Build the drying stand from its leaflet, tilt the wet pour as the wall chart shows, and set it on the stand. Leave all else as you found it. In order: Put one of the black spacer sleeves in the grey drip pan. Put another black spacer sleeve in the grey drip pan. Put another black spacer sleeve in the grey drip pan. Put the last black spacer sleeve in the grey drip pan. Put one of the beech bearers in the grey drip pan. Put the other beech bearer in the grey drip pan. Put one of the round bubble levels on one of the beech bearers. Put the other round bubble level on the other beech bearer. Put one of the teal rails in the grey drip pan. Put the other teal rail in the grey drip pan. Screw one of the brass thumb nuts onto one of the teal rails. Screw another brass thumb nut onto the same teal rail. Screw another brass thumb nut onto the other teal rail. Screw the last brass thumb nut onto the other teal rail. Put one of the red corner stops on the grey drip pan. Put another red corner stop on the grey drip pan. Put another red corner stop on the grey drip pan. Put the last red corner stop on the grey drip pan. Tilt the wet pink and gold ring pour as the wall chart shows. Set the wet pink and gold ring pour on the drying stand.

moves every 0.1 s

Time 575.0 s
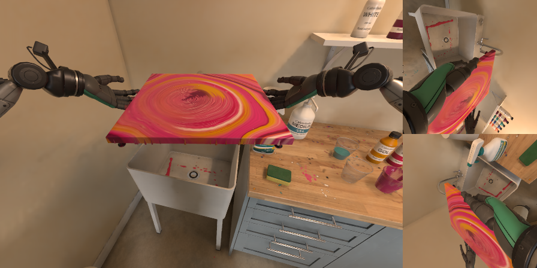C538 R551543374415486551511590543015t569588587i530615618m505622624r481614619l458597603e622556266 L453543375585488552513410458016t569413587i530386618m505378625r481385619l458403603e388561267 E500538

B493498503
B493499503
B495499502
Lm501503501l500500501 B496499501
Rm501499501 B498499501
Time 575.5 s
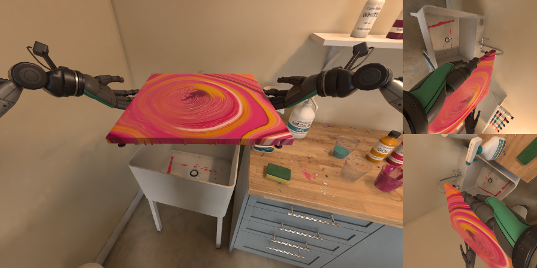C538 R551543374415486551511590543015t569588587i530615618m505622624r481614619l458597603e622556266 L453543375585488552513410458016t569413587i530386618m506378625r481385619l457402603e388561267 E500538

hold
B499500501
Ri499499500 Ll501502500 B498500501
Rm500498501 Lm500503502 B497500501
B496499501
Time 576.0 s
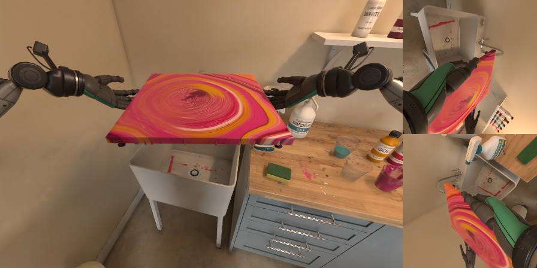C538 R551543374415486551511590542015t569588587i530614618m505622625r481614619l458597603e622556265 L453543375585488552513410458016t569413587i530386618m506378625r481385619l458403603e388561267 E500538

Ri500499500 B494499502
B493499503
B493499503
B492498504
Rl500499500 Ll500500501 B491498504
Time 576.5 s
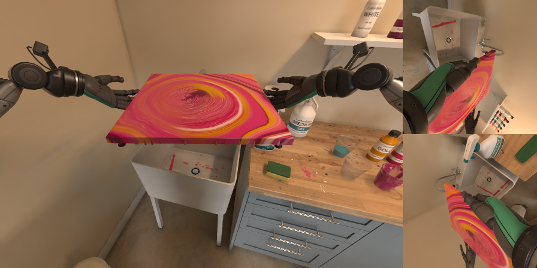C538 R551543374415486551511590542015t569588587i530614618m505622625r481614619l458597603e622556266 L453543375584488552513410458016t569413587i530386618m505378625r481385619l458403603e388561267 E500538

B490498504
B489498504
Rm501498501 Lm501503501 B489498505
Ll500502500 B489498505
B490498504
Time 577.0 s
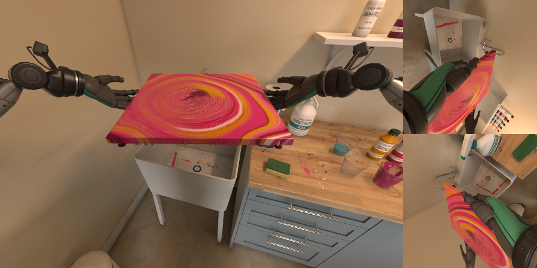C538 R551543374415486551511590543015t569588587i530614618m506622625r481614619l457597603e622556266 L453543375585488552513410458016t569413587i530386618m506378625r481385619l458403603e388561268 E500538

B490498504
B491498504
B491498504
B492498503
B493498503
